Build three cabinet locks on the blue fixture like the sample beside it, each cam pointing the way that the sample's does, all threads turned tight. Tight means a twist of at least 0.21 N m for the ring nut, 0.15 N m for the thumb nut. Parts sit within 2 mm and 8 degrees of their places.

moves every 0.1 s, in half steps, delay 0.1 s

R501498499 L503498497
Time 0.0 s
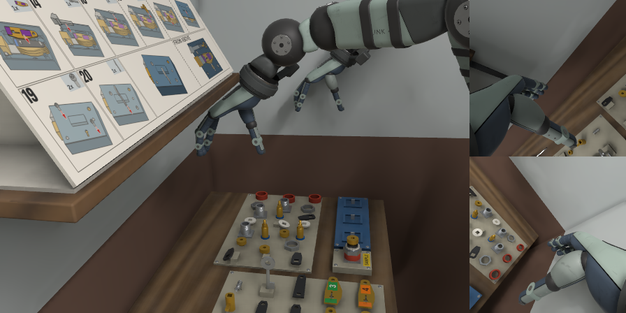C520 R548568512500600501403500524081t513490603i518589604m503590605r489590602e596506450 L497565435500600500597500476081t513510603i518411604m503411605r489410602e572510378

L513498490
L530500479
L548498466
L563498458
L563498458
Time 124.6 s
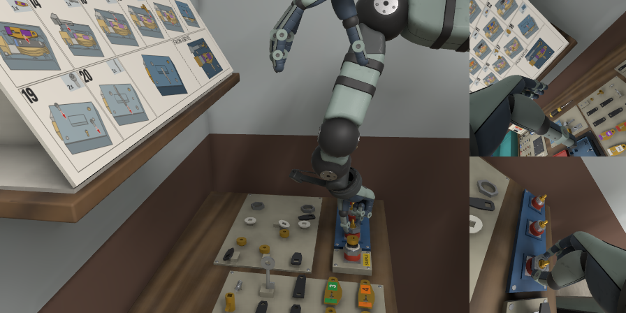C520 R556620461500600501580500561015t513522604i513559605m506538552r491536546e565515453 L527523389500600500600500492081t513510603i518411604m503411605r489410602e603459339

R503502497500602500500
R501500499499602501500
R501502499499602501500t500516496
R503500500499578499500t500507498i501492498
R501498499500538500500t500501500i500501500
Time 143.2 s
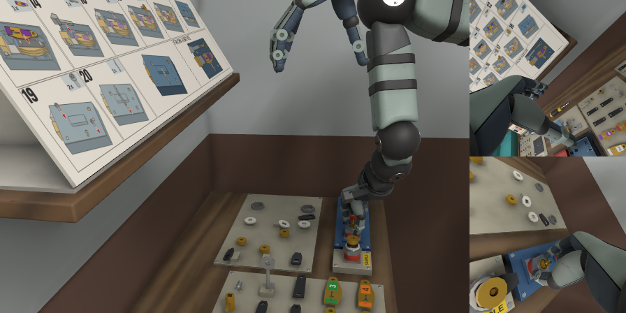C520 R556620461500600501482499598014t513522604i512559605m506537553r491536547e565511448 L527523389500600500600500492081t513510603i518411604m503411605r489410602e603459339

R504500499499604499500t501515496m500500499r500501500
R503500497499606499500
R503502497499604499500
R503502497500602500500
R501502496500604500500
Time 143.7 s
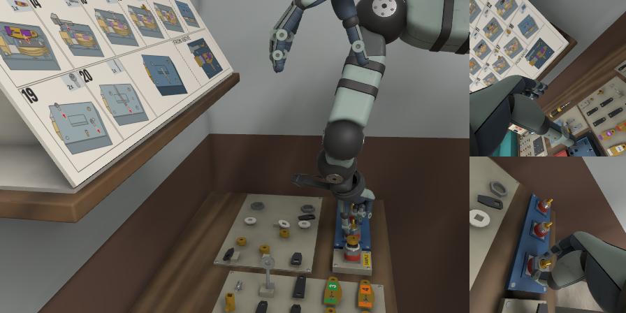C520 R556620461500600501572500570014t513521604i512559605m506537553r491536547e565517456 L527523389500600500600500492081t513510603i518411604m503411605r489410602e603459339

R503502494497604500500t500515496i503483495
R501502496499604501500i503484495
R501502496500602500500
R503500497500582500500t500508498i500492498
R501498499499542501500t501500500i499500500
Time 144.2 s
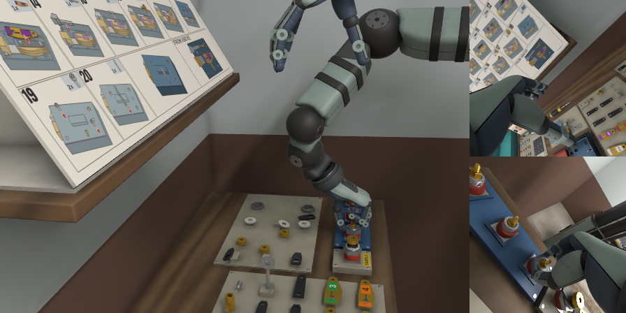C520 R556621460500600501598500479015t513521604i514558605m506537552r491537547e570525473 L527523389500600500600500492081t513510603i518411604m503411605r489410602e603459339

R501500496499488501500t501500500i499501500
R500500494499434501500t501500500i500501500
R500498494500402500500t501500500i500501500
R501496496500394500500t500499500i500501500
R503496500501392501500t500495500i500504500m500500501
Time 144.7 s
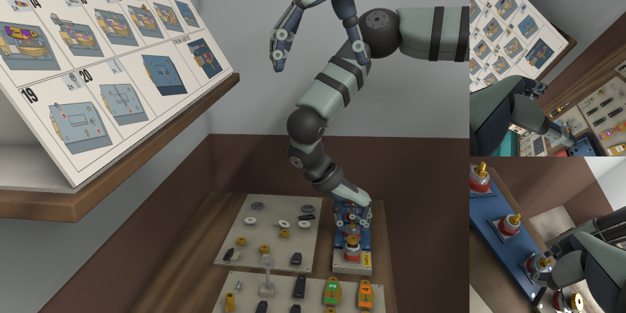C520 R556621460500600500600500504018t514519604i513560605m506537552r491537547e568523467 L527523389500600500600500492081t513510603i518411604m503411605r489410602e603459339

R503498503501394501500t499495500i500504500m500499505r500499504
R504498501500392500500i500503500
R504498499500392500500t499498500i500501500m500500505r500499504
R501498499500394500500t499500500m500500505r500499504
R501498499500394500500m500500505r500499504
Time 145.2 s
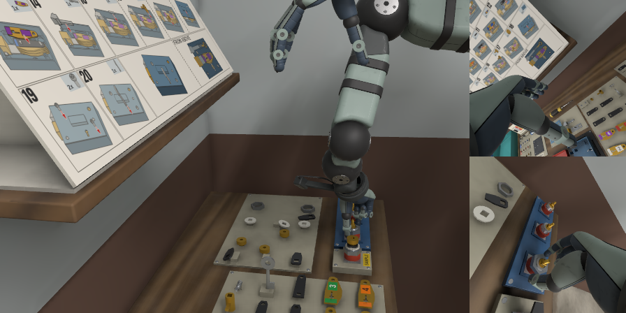C520 R557620460500600500549500587025t514514604i513565605m506536557r491535551e565514452 L527523389500600500600500492081t513510603i518411604m503411605r489410602e603459339

R501498499499394501500r500499504
R501500499499392501500t500506499i500495499r500499502
R501498499500416503500t500501500i500499500
R501498499500462503500t500503500i500497500
R501498499500492500500t500509499i501491499m500500498r500500498
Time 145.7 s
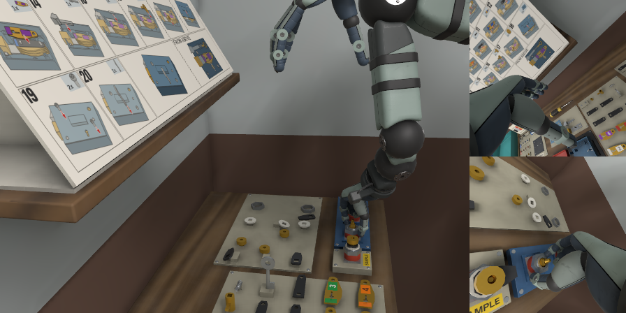C520 R557620461500600500458500591020t513517604i513563605m506536562r491534555e565509446 L527523389500600500600500492081t513510603i518411604m503411605r489410602e603459339

R500500497500500500500t501516497i502483497m500500497
R500500497t500498500i500501500m500500501r500500501
Rt500494501
Rt500493501
R501498499500504500500t500496500i500501500
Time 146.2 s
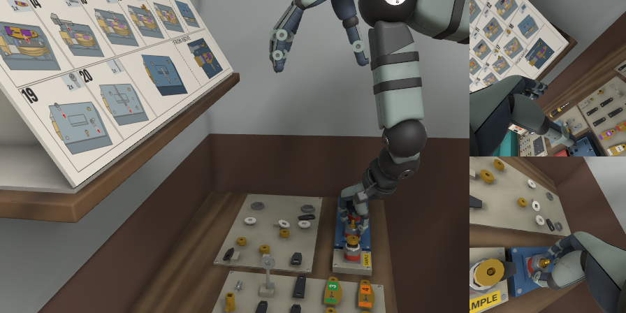C520 R557620461500600500455500589018t513519604i513562605m506536562r491534555e565509447 L527523389500600500600500492081t513510603i518411604m503411605r489410602e602459339

R501498499500516500500t500499500
R500498500500520500500t500505500i500498500
R501500499500512500500i500495500
Rt500505500
Rt500501500i500499500
